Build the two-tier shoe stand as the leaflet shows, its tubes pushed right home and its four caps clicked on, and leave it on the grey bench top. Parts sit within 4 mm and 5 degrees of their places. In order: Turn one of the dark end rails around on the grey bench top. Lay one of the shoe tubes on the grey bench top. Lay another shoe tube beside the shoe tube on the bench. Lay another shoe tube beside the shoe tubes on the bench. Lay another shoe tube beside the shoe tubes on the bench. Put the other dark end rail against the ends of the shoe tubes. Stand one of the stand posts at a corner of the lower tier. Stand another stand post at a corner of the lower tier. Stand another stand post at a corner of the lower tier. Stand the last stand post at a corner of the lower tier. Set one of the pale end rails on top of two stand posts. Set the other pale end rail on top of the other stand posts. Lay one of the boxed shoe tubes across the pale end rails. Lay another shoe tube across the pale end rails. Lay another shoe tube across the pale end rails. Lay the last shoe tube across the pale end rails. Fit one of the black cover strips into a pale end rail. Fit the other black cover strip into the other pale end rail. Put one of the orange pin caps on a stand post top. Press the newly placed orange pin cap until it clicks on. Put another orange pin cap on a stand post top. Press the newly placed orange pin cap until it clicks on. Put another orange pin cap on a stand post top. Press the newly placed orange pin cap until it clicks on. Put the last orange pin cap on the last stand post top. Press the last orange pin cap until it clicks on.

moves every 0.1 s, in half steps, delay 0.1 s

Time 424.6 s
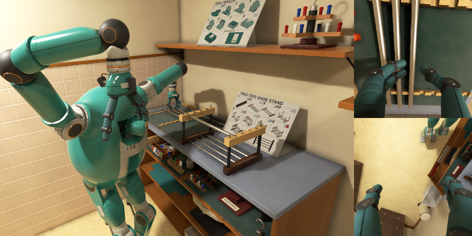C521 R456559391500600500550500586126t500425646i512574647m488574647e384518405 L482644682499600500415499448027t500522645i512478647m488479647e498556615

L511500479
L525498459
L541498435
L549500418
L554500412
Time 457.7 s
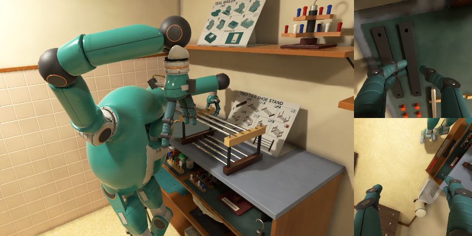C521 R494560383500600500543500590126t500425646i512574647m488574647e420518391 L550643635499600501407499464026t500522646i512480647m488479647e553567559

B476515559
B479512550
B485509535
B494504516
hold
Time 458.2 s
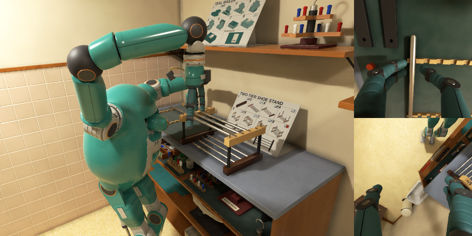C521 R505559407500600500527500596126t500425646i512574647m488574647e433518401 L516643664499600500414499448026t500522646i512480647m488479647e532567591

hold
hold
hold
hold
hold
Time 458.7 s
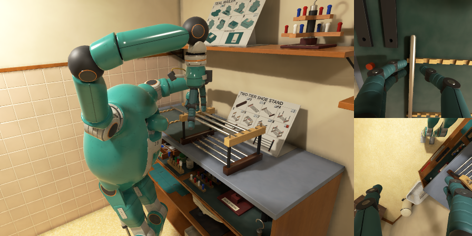C521 R505559406500600500527500596126t500425646i512574647m488574647e433518401 L517643663499600500414499448026t500522646i512480647m488479647e532567592

hold
hold
hold
L489504517
L480506535
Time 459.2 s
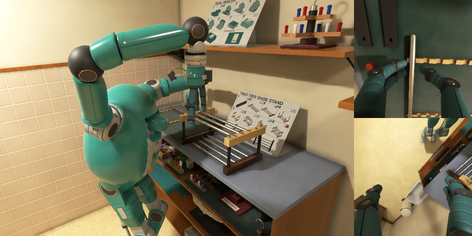C521 R506559406500600500527500596126t500425646i512574647m488574647e433518401 L517643664499600500414499448026t500522646i512480647m488479647e532567592

L467510556
L460514568
L454514576
L453514578
L455514575500498500500
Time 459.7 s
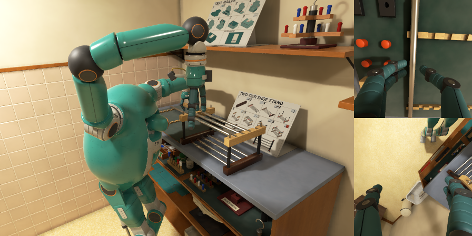C521 R506559406500600500527500596126t500425646i512574647m488574647e433518401 L507646681499600500414499448026t500522646i512480647m488479647e524571607

L461516564
L474522543
L486532524
L494536509
L499532502
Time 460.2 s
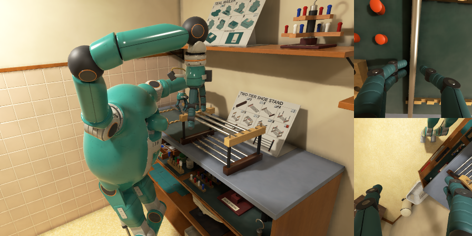C521 R506559406500600500527500596126t500425646i512574647m488574647e433518401 L499652693499600499415499448026t500522646i512480647m488479647e513576621

L500520500
L500508500
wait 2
L500504500
L500506500
L500506500i500499500m500499500
L500506500500500500500
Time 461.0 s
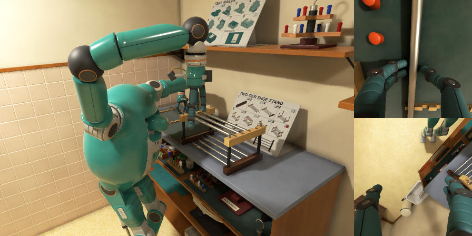C521 R506559406500600500527500596126t500425646i512574647m488574647e433518401 L499656693499600500415499448026t500522646i512480647m488479647e512579622

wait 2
L500500500t500495500i500505500m500505500
L500494500
L500494500t500495500
L500496500t500495500i500505500m500505500
Lt500495500i500505500m500505500
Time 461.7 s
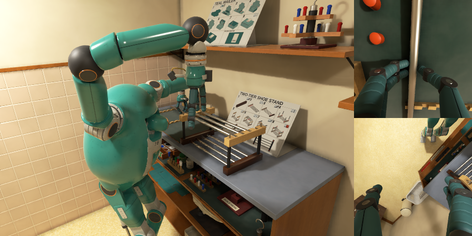C521 R506559406500600500527500596126t500425646i512574647m488574647e433518401 L499655693499600500415499448016t500517646i512484646m488483646e512578622

Lt500495500i500505500m500505500
L500496500t500497499i500502499m500502499
L501476498t500492497i500505498m500505498
L501454492500498500500t500487494i500509496m500509496
L506442464500486500500t500485493i500511495m500510496
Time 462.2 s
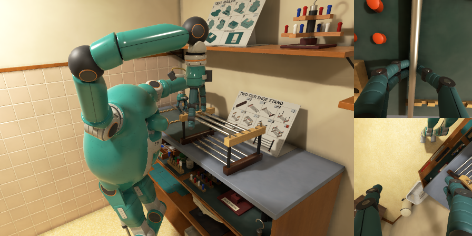C521 R506559406500600500527500596126t500425646i512574647m488574647e433518401 L499652693499600500415499448012t500515646i512486647m488486647e513577621

L513438436500474500500i500512495m500511495
L519438419500468500500
L519440415500466500500m500511496
L518442412498466499500
L516442412498466499500
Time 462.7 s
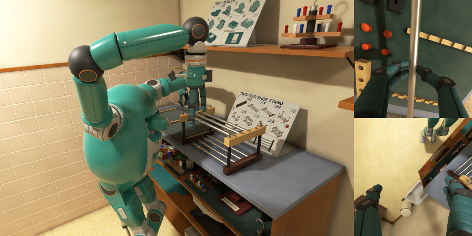C521 R506559406500600500527500596126t500425646i512574647m488574647e433518401 L503636674500600501431500428010t500514645i512486646m488486646e525567606

L515444413499466502500
L518448419499468502500
L515460435498476499500
L510472454498482499500
L503486477
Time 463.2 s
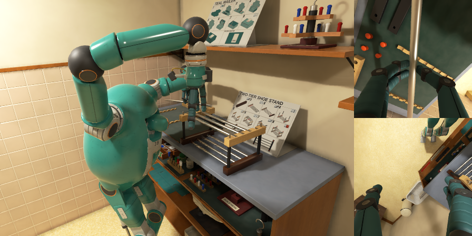C521 R506559406500600500527500596126t500425646i512574647m488574647e433518401 L507622654500600501453501412010t500514645i512486646m488486646e533561585

hold
hold
hold
B500500497
L500498500 B502499487
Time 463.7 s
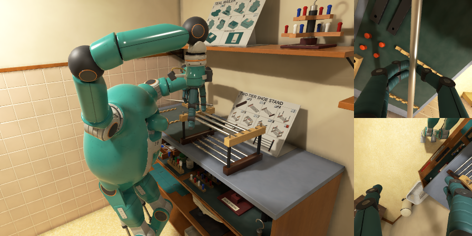C521 R506559406500600500527500596126t500425646i512574647m488574647e433518401 L507621652500600500455500411010t500514645i512486646m488486646e534560582

B503498473
B505497458
B506497446
B507496437
B507496431
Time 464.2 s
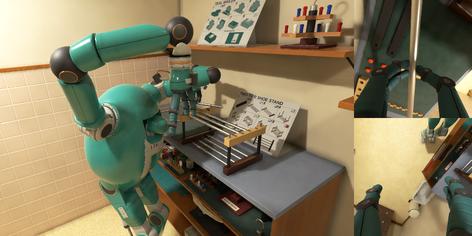C521 R492559394500600500540500592126t500425646i512574647m488574647e422518400 L529621638500600500443500418010t500514645i512486646m488486646e543560568

B507496427
B508495425
B508495427
B507496432
B506497441
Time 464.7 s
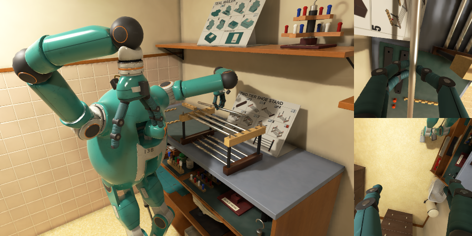C521 R463559378500600500563500578126t500425646i512574647m488574647e396518402 L563621603500600501423500436010t500514645i512486646m488486646e558560532

B505497451
B504498464
B502499477
hold
hold
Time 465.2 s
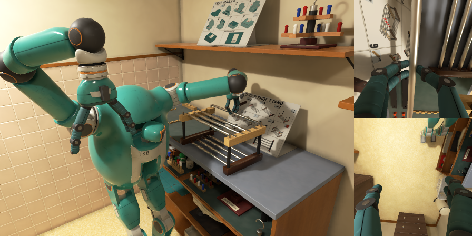C521 R445559373500600500574500568126t500425646i512574647m488574647e381518407 L577621582500600501415500448010t500514645i512486646m488486646e562560509

hold
L500500500
hold
hold
hold
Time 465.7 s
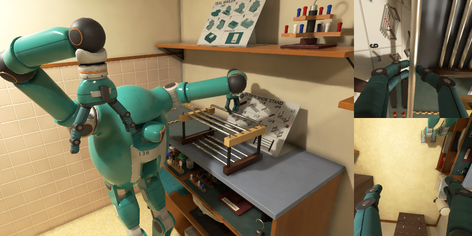C521 R446559374500600500573500568126t500425646i512574647m488574647e381518408 L576621582500600500415500448010t500514645i512486646m488486646e562560509

L500496498
L497482484
L495466468
L493448450
L491434437
L485432425
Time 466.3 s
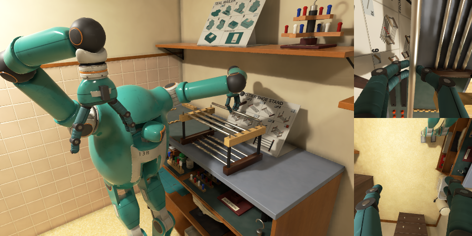C521 R446559374500600500573500568126t500425646i512574647m488574647e381518408 L576615576500600501415500448010t500514645i512486646m488486646e559557503

L478440421
L469460414
L460480411
L456496412e438508421
L458506420e439512431
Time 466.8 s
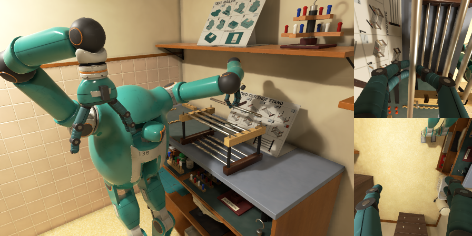C521 R446559374500600500573500568126t500425646i512574647m488574647e381518408 L569602554500600501415501448010t500514645i512486646m488486646e546554483

L470522446e460520454
L488534476e484524478
L499524494
hold
hold
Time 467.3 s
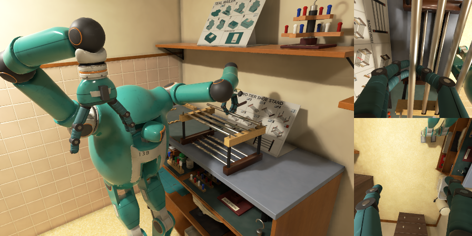C521 R446559374500600500573500568126t500425646i512574647m488574647e381518408 L563607542500600501415500448010t500514645i512486646m488486646e537559472

L498500500
L498502500
L495514505498500500500
L490524510496500499500
L491522508
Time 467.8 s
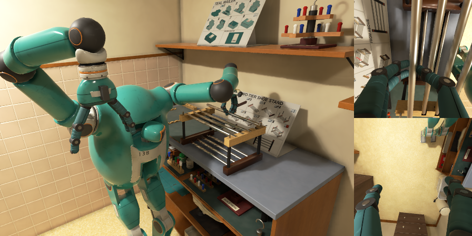C521 R445559374500600500573500568126t500425646i512574647m488574647e381518408 L562608543500600500415500448010t500514645i512486646m488486646e538559472

L496516503
L500514498
L500516498
L500518500
L500518502
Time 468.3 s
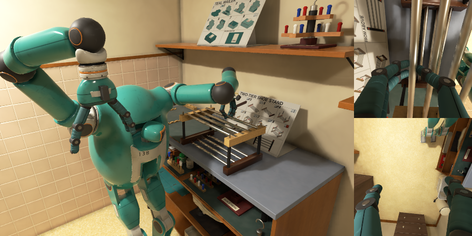C521 R445559374500600500573500568126t500425646i512574647m488574647e381518408 L561613543500600499415500448010t500514645i512486646m488486646e539562473

L500510500
hold
L500500500
hold
Lt500490496i500509497m500509497
Lt500497499i500503499m500503499
